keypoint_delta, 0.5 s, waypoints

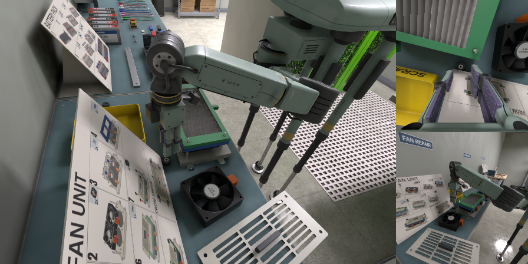R -42 425 382, 0 100 -1, 53 -1 -85, 38. Base. Camera 513, 7 70 71, 100 -9 0

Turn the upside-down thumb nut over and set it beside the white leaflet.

R501568501498498503499500504 B500500500
